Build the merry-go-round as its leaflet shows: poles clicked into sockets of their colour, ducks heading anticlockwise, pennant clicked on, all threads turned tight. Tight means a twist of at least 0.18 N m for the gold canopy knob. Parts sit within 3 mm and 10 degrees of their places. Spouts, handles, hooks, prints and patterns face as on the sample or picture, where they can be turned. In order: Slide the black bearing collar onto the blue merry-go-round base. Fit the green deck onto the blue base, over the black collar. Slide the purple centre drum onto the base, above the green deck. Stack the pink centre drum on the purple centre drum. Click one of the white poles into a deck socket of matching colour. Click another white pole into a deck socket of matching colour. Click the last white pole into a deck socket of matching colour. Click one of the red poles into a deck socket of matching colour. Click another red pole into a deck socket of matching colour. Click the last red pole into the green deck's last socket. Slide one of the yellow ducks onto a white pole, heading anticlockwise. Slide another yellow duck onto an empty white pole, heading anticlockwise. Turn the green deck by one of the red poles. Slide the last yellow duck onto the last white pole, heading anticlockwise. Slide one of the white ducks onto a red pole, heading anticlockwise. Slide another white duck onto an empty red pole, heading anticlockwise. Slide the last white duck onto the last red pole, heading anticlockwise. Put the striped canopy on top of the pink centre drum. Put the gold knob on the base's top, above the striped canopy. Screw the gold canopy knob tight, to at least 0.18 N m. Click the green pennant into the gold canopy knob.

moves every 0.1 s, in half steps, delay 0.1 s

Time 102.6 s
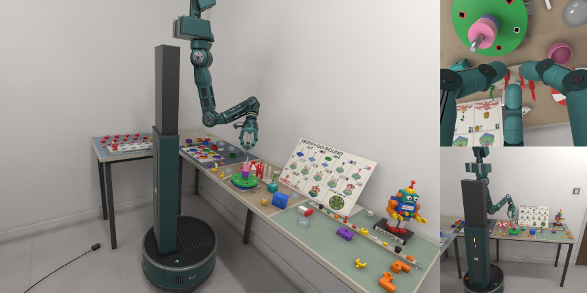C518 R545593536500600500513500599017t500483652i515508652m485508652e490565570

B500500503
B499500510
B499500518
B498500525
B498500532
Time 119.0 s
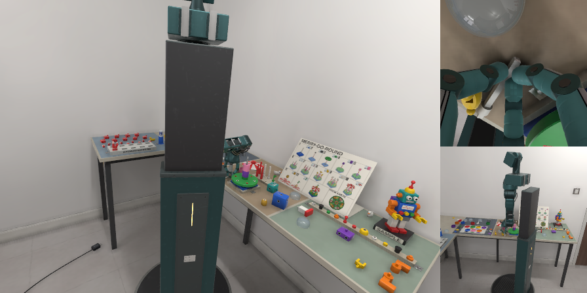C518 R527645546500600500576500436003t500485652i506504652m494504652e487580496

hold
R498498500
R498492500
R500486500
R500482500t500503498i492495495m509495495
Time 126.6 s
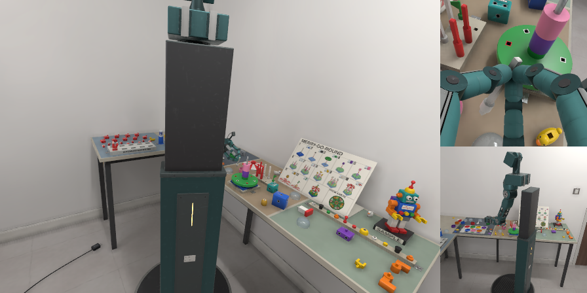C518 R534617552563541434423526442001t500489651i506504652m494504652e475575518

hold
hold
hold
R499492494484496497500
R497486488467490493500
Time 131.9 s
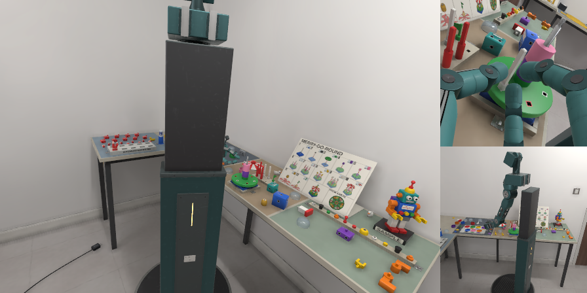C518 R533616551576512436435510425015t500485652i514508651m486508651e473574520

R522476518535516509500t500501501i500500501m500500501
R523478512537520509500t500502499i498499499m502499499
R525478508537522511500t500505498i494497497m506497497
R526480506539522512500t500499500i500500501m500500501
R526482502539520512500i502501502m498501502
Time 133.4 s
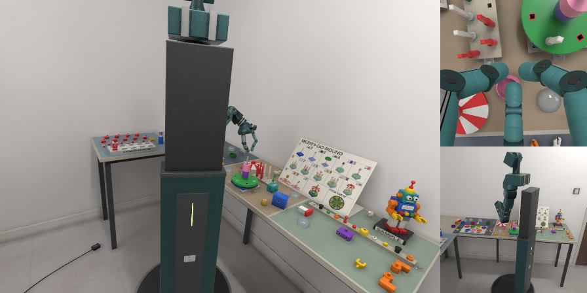C518 R551602552523594476403525502013t500485653i513507652m487507653e488575513

R492498453539514518500
R477520448524512520500
R468540451510508521500
R471544461499504516500
R478534476493502509500
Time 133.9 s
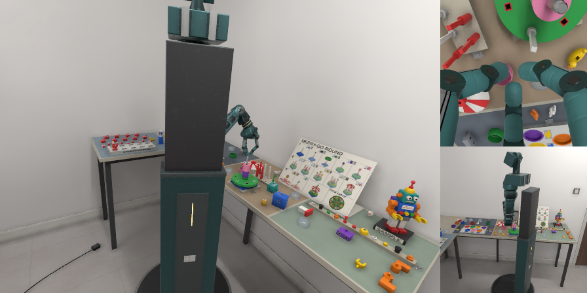C518 R546606539503600503402503520013t500485653i513507652m487507653e485580499

R487520489495500506500
hold
hold
hold
R500502500t500505500i496497500m504497500
R500504500
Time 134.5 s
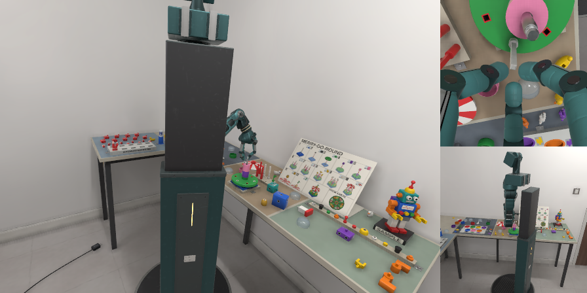C518 R544610537500600500402500520013t500485653i513507652m487507653e484580498

Rt500505500i495497500m505497500
R500502500t500505500i495497500m505497500
R500514500t500505500i495497500m505497500
R500526498t500505498i494496497m506496497
R500526500t500512494i486492491m515492491
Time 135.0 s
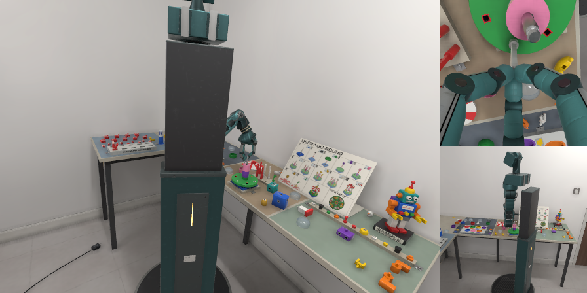C518 R544612537500600500402500520000t500492653i508504654m493504654e484580498

R500520502t500508496i491495494m510494494
R500522504498500500500i492495496
R500524504i493496497m509495495
R498528502i492496496
R498530500
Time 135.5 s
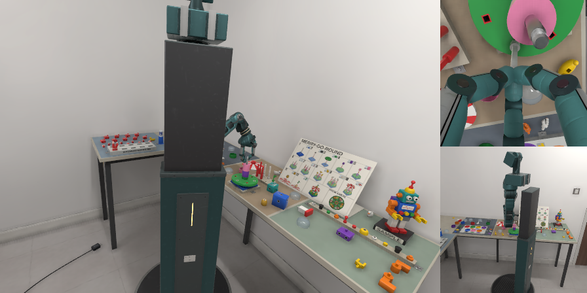C518 R544614538501600500402501520000t500494652i505503652m494504653e483580497

R498530500
hold
hold
R499510494t500503499i496498499m505497498
R499494490t500501500i499500500m501500500
R501494494t500499500i501501500m499500500
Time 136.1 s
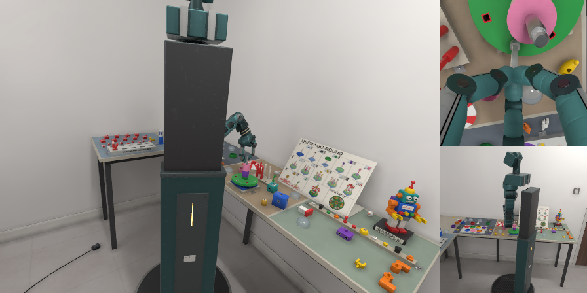C518 R544614538501600500402501520000t500493653i505503652m493504653e483580497

R498496496t500498499i502501499m499501499
Rt500498499i502501499m498501499
Rt500495500i505503500m496503500
Rt500492500i507504501m493504500
hold
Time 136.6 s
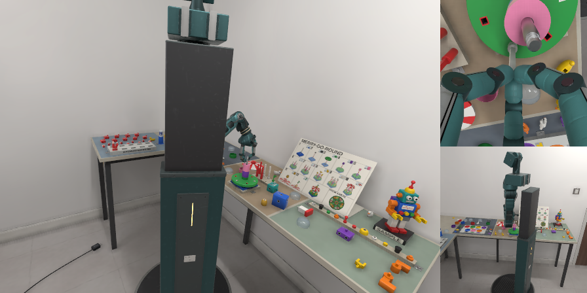C518 R544613537500600499402500520003t500490652i508505651m491505653e483580497

hold
hold
R502474500500502500500
R508452501500504500500
R530458505500516500500
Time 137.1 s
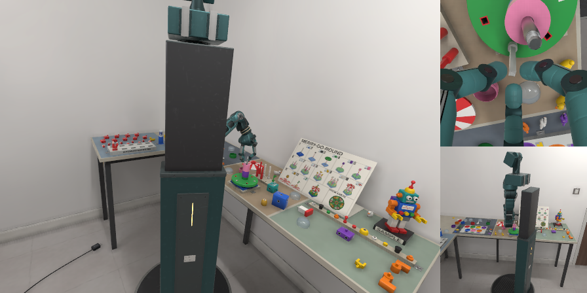C518 R544609537500600499402500521017t500483652i514508652m485509653e485580499

R554478505500528500500
R575500497500536500500
R582514483500540500500
R568516480500532500500
R548512482500522500500
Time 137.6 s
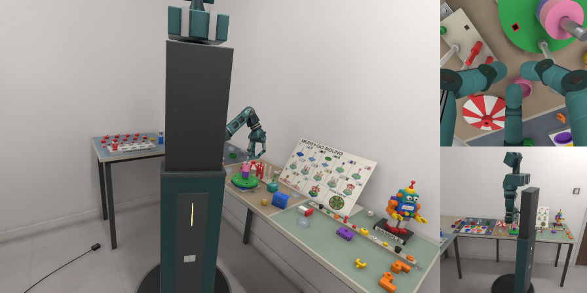C518 R561607535500600500412500548017t500483652i514508652m485509653e499574506

R523506490
hold
R498500500500500498500
hold
R500500500 B501500500
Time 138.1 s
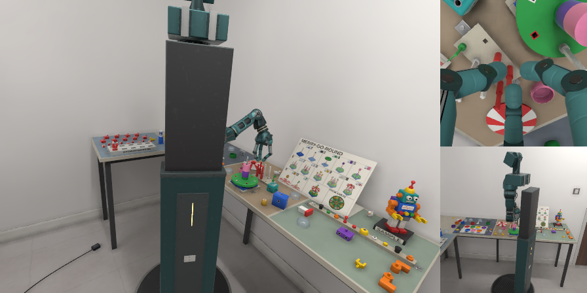C518 R565609534500600500416500554017t500483652i514508652m485509653e501573506

B510500500
B525500500
B538500500
B542500500
B537500501
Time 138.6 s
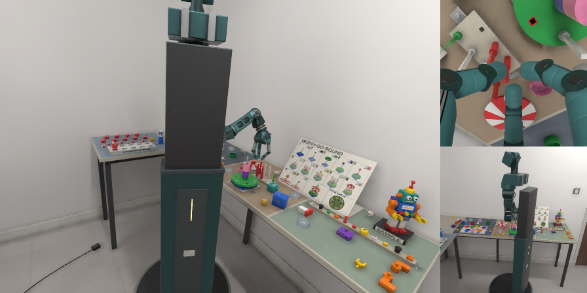C518 R564608541500600500416500554017t500483652i514508652m485509653e499573515

B524500501
hold
hold
hold
hold
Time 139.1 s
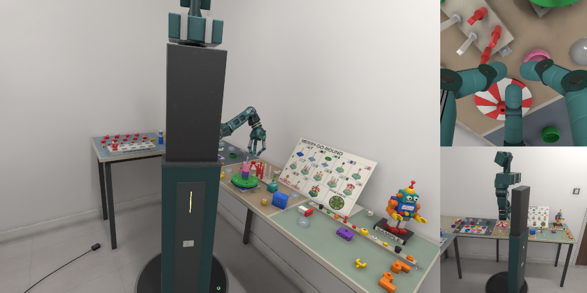C518 R561608553500600500416500554017t500483652i514508652m485509653e496573526

hold
hold
hold
hold
hold
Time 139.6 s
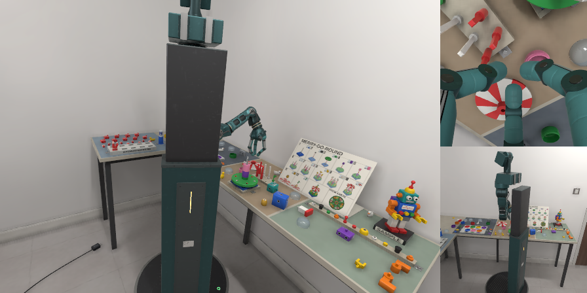C518 R561609554500600499416500554017t500483652i514508652m485509653e496573526

R500500500
R506504501500504500500
R522508496500510500500
R543514486500520500500
R562520478500530500500
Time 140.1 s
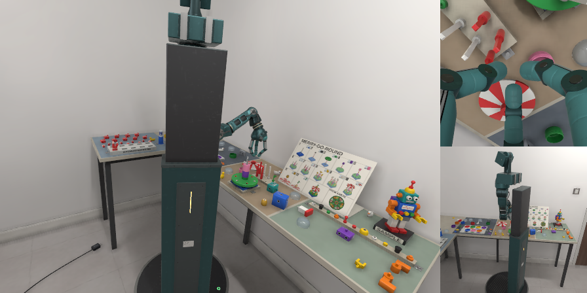C518 R563609553500600500417500556017t500483652i514508652m485509653e498573526

R573524475500534500500
R575528475500534498500
R564528480500530498500
R544524484500524500500
R523516488500514500500
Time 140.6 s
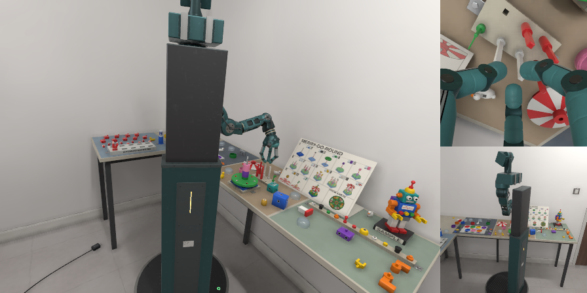C518 R583617546500600500439500579017t500483652i514508652m485509653e515562529

R509506495500506498500
R502500500
hold
hold
hold
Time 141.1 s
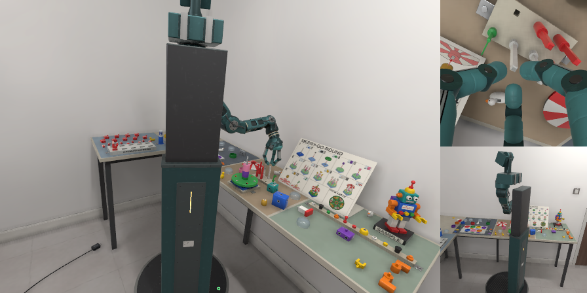C518 R585618545500600500443500582017t500483652i514508652m485509653e516561529

hold
hold
R498500502
hold
hold
hold
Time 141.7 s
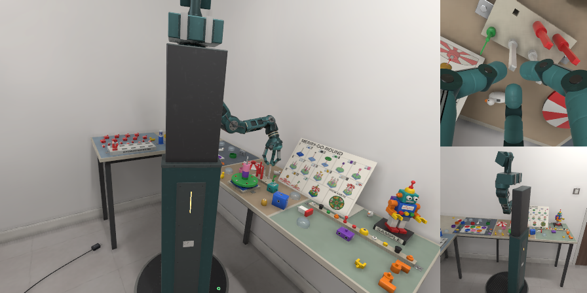C518 R584618546500600500443500582017t500483652i514508652m485509653e516561529

R502516498
R502532498500502500500
R500532498
R500524500
R500514500
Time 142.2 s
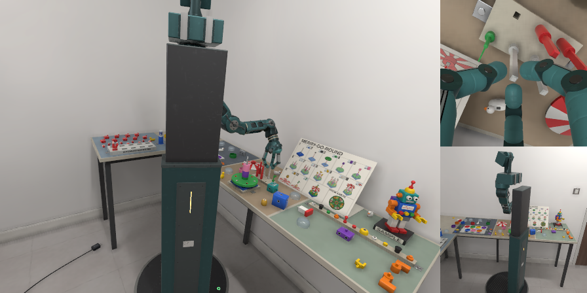C518 R585624545500600500443500582017t500483652i514508652m485509653e516561530

hold
hold
R500502500t500502501i498499500m503498500
Rt500504501i496497500m505497500
Rt500505500
Rt500506500i495497500m505497500
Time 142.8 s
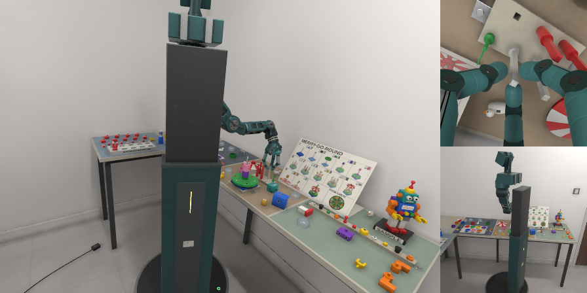C518 R585626545500600500443500582011t500486653i512507653m488507653e517561530

Rt500506500i495497500m505497500
Rt500505500i499500500m501499500
Rt500504497i494497496m506497496
R498498500t500507495i489494493m511493493
R498480500t500510493i484491490m516491490
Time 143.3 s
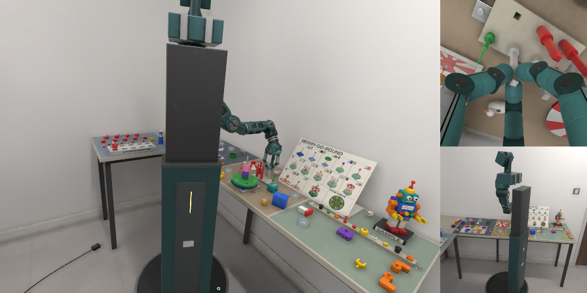C518 R585625545500600500443500582005t500490653i510506653m490506653e516561530

R498460498500498500500i486492491m515492491
R492442483500492500500t500509495i486492491
R479436464500486500500
R461448446500476502500
R444464433500466502500
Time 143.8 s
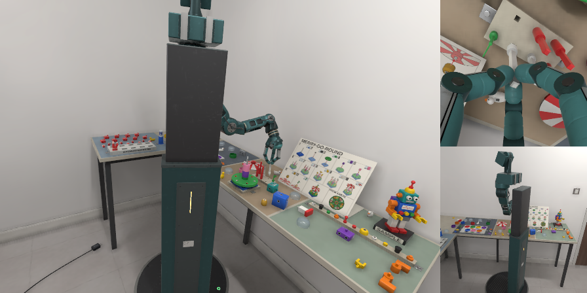C518 R583614542501600500439500579003t500491652i509505652m491505653e513565527

R430480429500462500500
R426490431500460500500
R429498437498460500500
R439502446498464500500
R454508460500474502500
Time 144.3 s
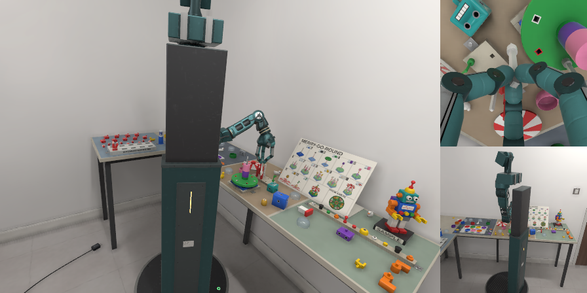C518 R563609523501600500414501550003t500491652i509505652m491505653e489579511

R470512473500482502500
R485508487t500508496i485493491m515492490
hold
Ri486493492m515493491
R500500500500500500500i486493491m515493491
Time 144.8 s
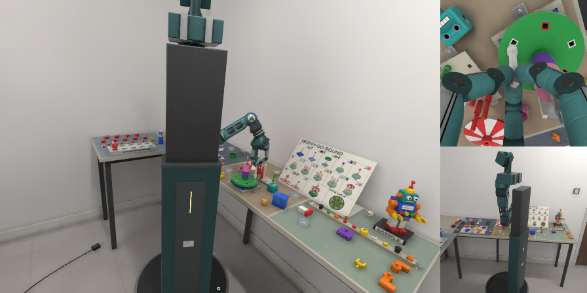C518 R558610517500600500409500541003t500491652i509505652m491505652e484580508

R500502500i486493491m515493491
R500514498502502504500i486493491m515493491
R502526498503506506500i486493492m515493491
R502526500504504504500i486493492m515493491
R500520502i485493492m515493491
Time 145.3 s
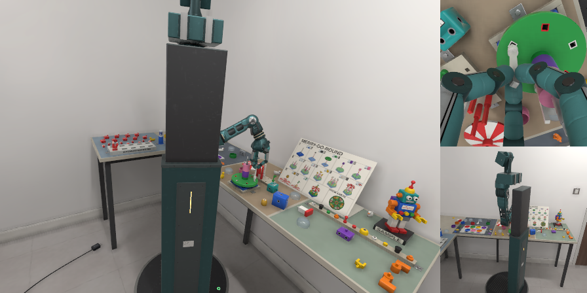C518 R558614517497600502410496543003t500491652i509505652m491505652e484580508

R500516500i485493491m515493491
R500514500i485493491m515493491
R500510500i485493491m515493491
Ri485493491m515494491
Ri485493491m515494491
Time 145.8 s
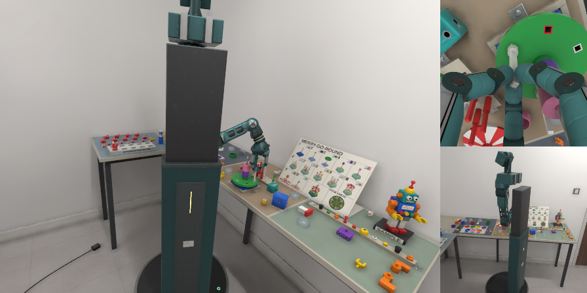C518 R558618517497600502410496542003t500491652i509505652m491505652e483580508

Ri485494491m515494491
Rt500506497i489495494m512495494
Rt500502499i496498498m504498498
R500502500t500499500i501500500m499500500
Rt500499500i501501500m499501500
Rt500498500i501501500m499501500
Rt500498500i502501500m498501500
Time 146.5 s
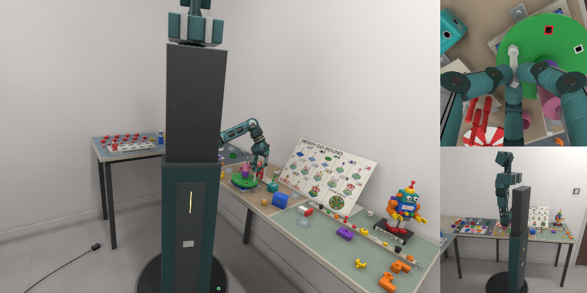C518 R558618517497600502410496543007t500490652i511506653m489506653e483580508

R498498500t500494500i505503500m495503500
R498486500t500494500
R498474500498500498500t500495500
R500470502496500496500
R498474502496500496500
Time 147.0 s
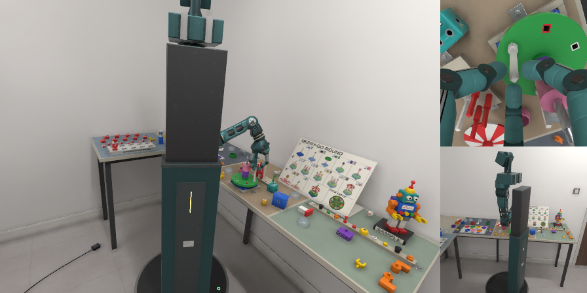C518 R558614517498600501410498543019t500483652i516509653m485509653e484580508

R498484500
hold
hold
hold
R500502500t500504501i495497500m505497500
R500504500
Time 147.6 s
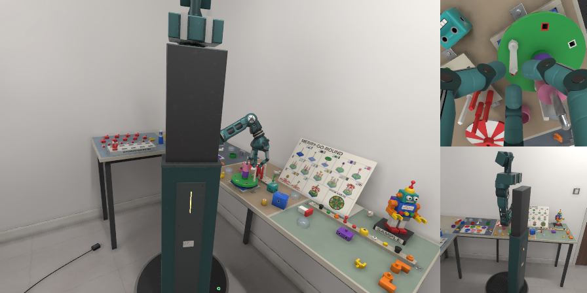C518 R558611517499600500410499543018t500483652i515509653m485509653e484580508

Rt500505500m505497499
Rt500506499i495497499m506497499
Rt500506500i495497500m505497500
Rt500505500
R502508500500502498500t500505500i496498500m505497500
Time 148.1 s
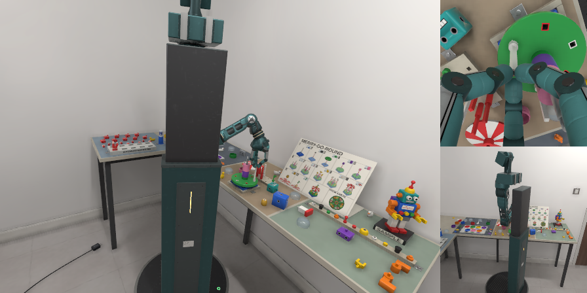C518 R557612517499600500410499543002t500491653i508505653m492505653e484580508

R502516500t500505497i494496496m507496496
R502518500t500511494i486492491m514492491
R502518498t500507496i492495495m509495494
R502520498i493496497m508496496
R502526498
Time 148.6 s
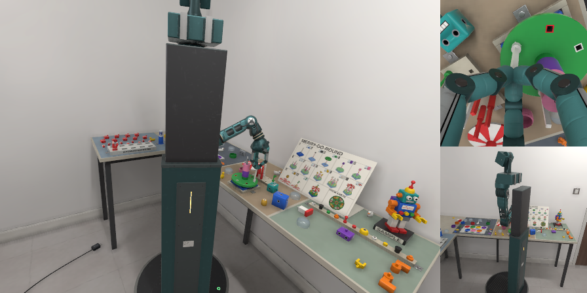C518 R559614517501600500410501543000t500493652i506503651m494504652e483580508

R500528498
R500528500i493496497
Rt500506497
R498528500
R498528500
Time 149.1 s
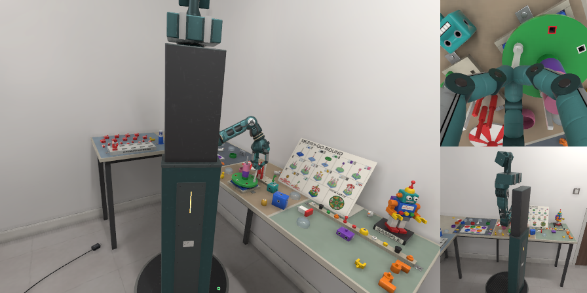C518 R559615517502600500410501543000t500492652i506504651m494504652e483580508

hold
R498526500t500505498i495497498m506496497
R494510501t500502499i498499499m502499499
R492494503t500499500i501500500m499500500
R494494501t500499500m499501500
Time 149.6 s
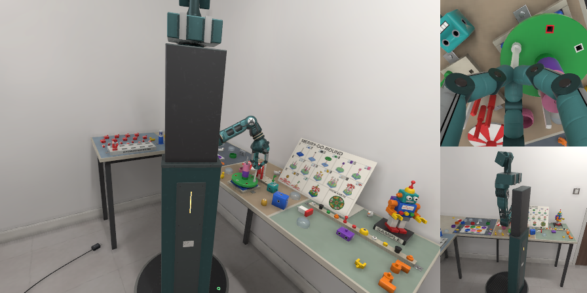C518 R558614517501600500410501544000t500492653i506504652m493504652e483581508

Rt500498500i502501500m498501500
Rt500494500i506504501m494503500
R498498500t500493500i507504501m493504500
hold
hold
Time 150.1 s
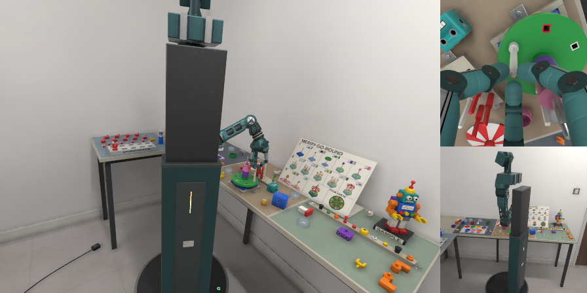C518 R557613517500600500410500543012t500485653i512507652m488507652e483581508

hold
hold
R500480502
R502462504
R512464519
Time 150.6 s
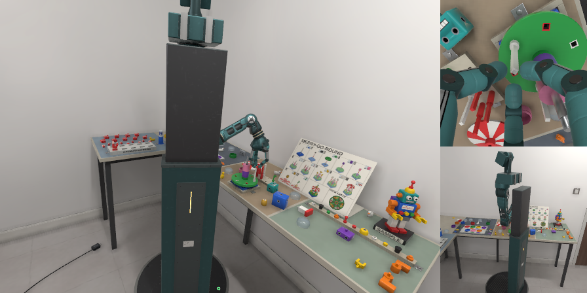C518 R558611518500600500410500544017t500483653i514508653m485508653e483580508

R523480538
R537500560
R545518576
R552528589500498500500
R554530593
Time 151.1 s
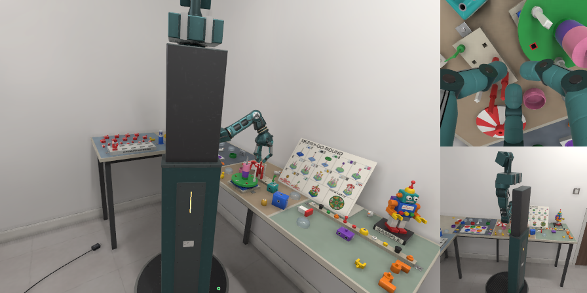C518 R568610535500600500410500543017t500483653i514508653m485508653e496576517

R550530587
R545530576
R535528555
R523522534
R510512517500498500500
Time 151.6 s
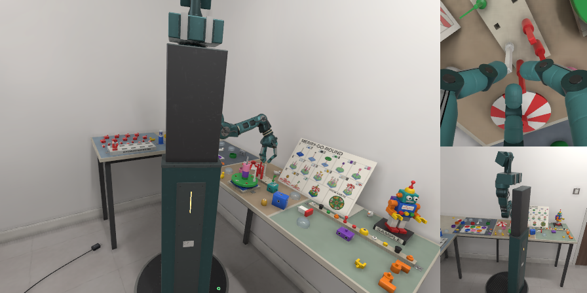C518 R579618553500600500410500543017t500483653i514508653m485508653e506568527

hold
hold
hold
R500516498502500498500
R500532498
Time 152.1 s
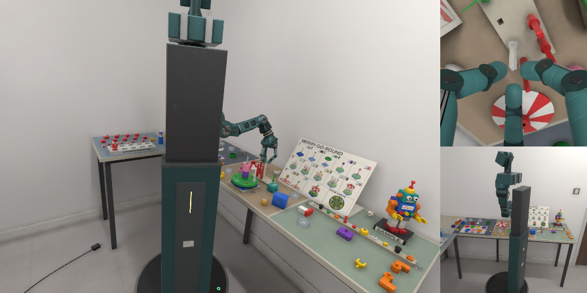C518 R579619553500600500409500542017t500483653i514508653m485508653e507568528

R500534498
R500524498
R500514498
hold
hold
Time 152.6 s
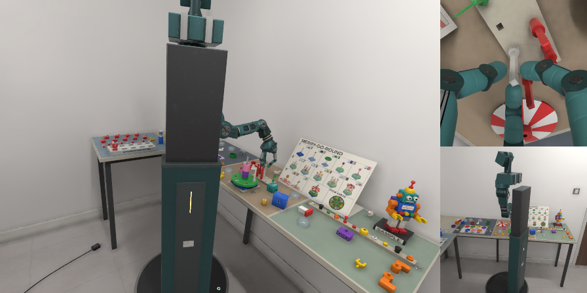C518 R579625553500600500409500542017t500483653i514508653m485508653e506569527

hold
Rt500506500i495497500m504497500
R498502500
Rt500506500m505497500
Rt500506500i495497500m505497500
Rt500501500i495497500m501499500
Rt500503498i496498498m504498498
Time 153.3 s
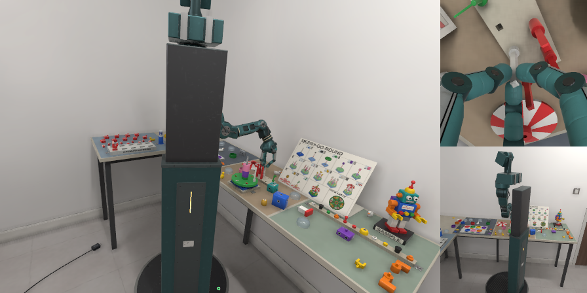C518 R579625553500600500409500542006t500490653i510506653m489506653e506569527

R500502500t500507495i492495494m509495494
R500498500t500511494i488493492m514492492
R500478500t500508496i491495494m511494494
R500456500
R498432498500498500500
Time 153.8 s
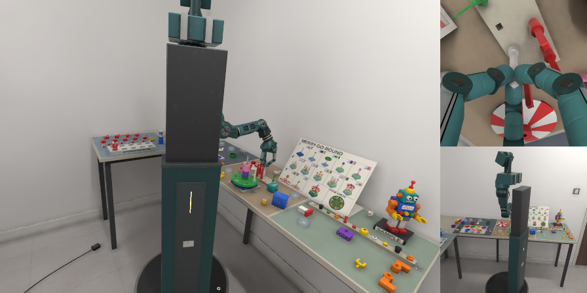C518 R579622553500600500409500542003t500491652i508505652m490506653e506569527

R491412493500496500500
R475400484500494500500t500508496i491495494m511493493
R456400474500490500500t500509495i489494493m513492492
R431418462500488502500t500510495i488493493m514492491
R410440450500488502500m514491491
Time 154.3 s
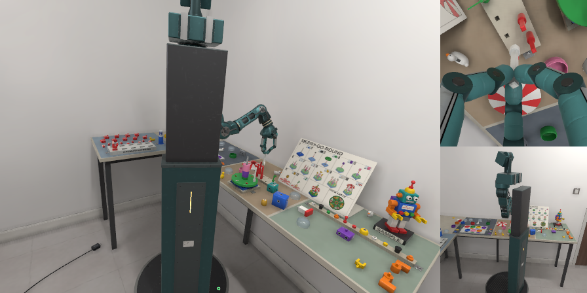C518 R574600550501600501407501538003t500491652i508505652m490506653e505570526

R399458444500488502500
R395468444498490502500t500510495i488493492
R391486446498492502500
R392508448
R411536442500504502500
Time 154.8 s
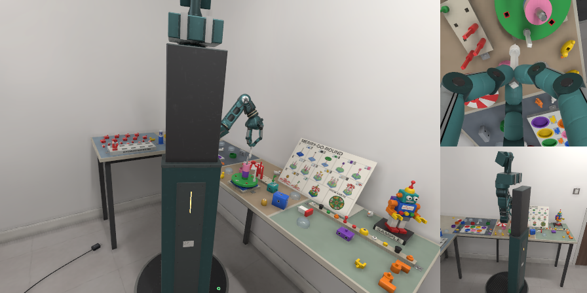C518 R547589536501600501404501528003t500491652i508504652m490506652e489578517

R434558436500514502500
R466574435500518502500
R491578441498518502500
R504564456498514502500
R507544472500508500500
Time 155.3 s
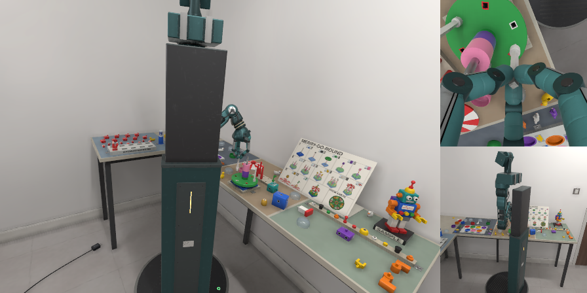C518 R533606518500600500408500540003t500491652i508504652m490506652e464582503

R505524488
hold
R498500500
hold
R500500500500502500500
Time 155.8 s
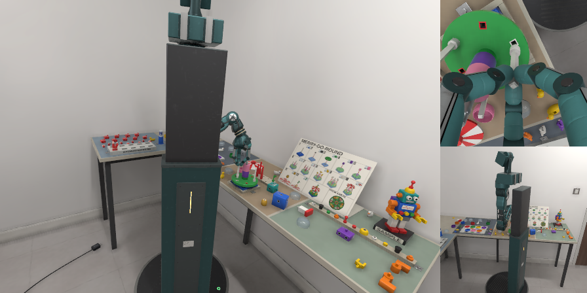C518 R534611515500600501409500542003t500491652i508504652m490506652e462582502

R500506500502514498500
R500512498502522496500
R500514498502520496500i488494493m514491491
R500514500502514498500
R498516500
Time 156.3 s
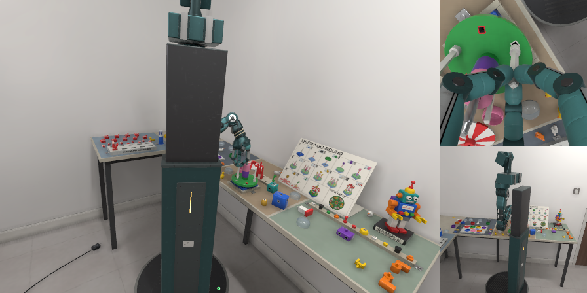C518 R534613515503600502415501553003t500491652i508504652m490506652e461582502

R498516500
R500516500t499510495i488494493m514490491
R502514500
R500508500t499510495i488494493m514490491
R500502500t499510495i488494493m514490491
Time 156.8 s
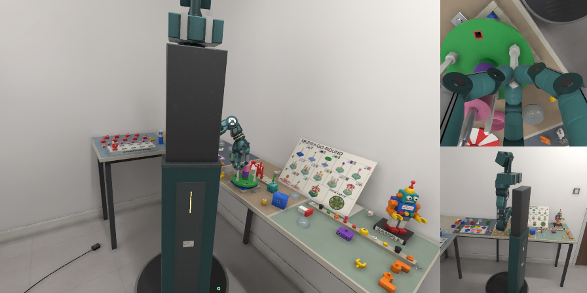C518 R534617515503600503417501555003t500491652i508505652m490506652e460582501

Rt499510495i488494493m514490491
R500500500t499510495i488494493m514490491
Rt499508496i491496495m511492493
R500502500t500503499i497499499m504497498
Rt500499500i501500500m499500500
R500502500t500499500m499501500
